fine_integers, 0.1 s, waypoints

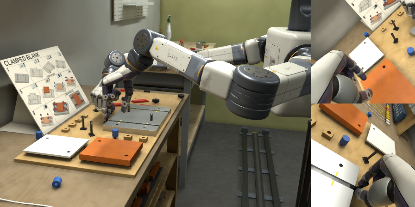R 703 -74 53, 0 6 -100, 28 96 6, 0, tips 15 38 124, 16 56 125, 6 45 64, -10 41 58, -22 41 52. L 623 207 176, 1 0 -100, -94 34 0, 9, tips 15 -30 125, 15 -64 125, 6 -43 74, -10 -40 66, -21 -39 60. Base. Camera 493 1222 494, 2 -96 -29, -100 -3 3
70345,-7377,5330,-4515,-31029,-969,0,1527,3798,12405,1617,5632,12478,635,4501,6438,-1040,4147,5784,-2157,4102,5227,62263,20698,17593,-18043,25657,-40,868,1467,-3016,12455,1503,-6440,12517,610,-4329,7414,-988,-4043,6593,-2144,-3870,5965,0,0,0

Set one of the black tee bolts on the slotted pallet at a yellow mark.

69729,-7207,5321,-4653,-31015,-969,0,1603,4410,12229,1703,5061,12294,631,4494,6417,-1014,4135,5807,-2078,4020,5279,62261,20662,17609,-17999,25717,-23,836,1487,-2946,12371,1512,-6358,12504,578,-4292,7333,-990,-4004,6524,-2125,-3865,5893,0,1,1
